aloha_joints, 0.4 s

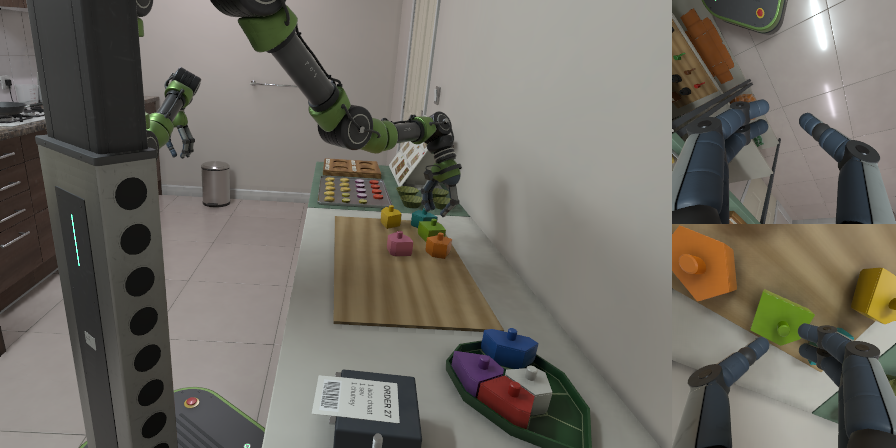R joints 12 38 54 -34 -91 -92, 669 -390 945, 2 10 -99, 18 98 10, 30, tips 0 -24 145, 12 23 147, -12 23 146. L joints 28 -6 128 -34 -107 -122, 348 414 1012, 2 -10 -99, -18 98 -10, 31, tips 0 25 145, 12 -24 146, -12 -24 146. Torso joints 725. Base. Camera -536 -914 1353, 75 56 -35, 61 -79 6
[0.494, -0.100, 2.237, -0.587, -1.868, -2.137, 0.25, 0.000, 0.025, 0.145, 0.012, -0.024, 0.146, -0.012, -0.024, 0.146, 0.203, 0.671, 0.946, -0.597, -1.594, -1.614, 0.24, 0.000, -0.024, 0.145, 0.012, 0.023, 0.147, -0.012, 0.023, 0.146, 0.725, 0.000, 0.000, 0.000]

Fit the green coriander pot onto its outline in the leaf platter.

[0.494, -0.101, 2.237, -0.587, -1.867, -2.137, 0.25, 0.000, 0.025, 0.145, 0.012, -0.024, 0.146, -0.012, -0.024, 0.146, 0.203, 0.689, 0.823, -0.598, -1.507, -1.553, 0.13, 0.000, -0.018, 0.145, 0.012, 0.014, 0.147, -0.012, 0.016, 0.146, 0.725, 0.000, 0.000, 0.000]
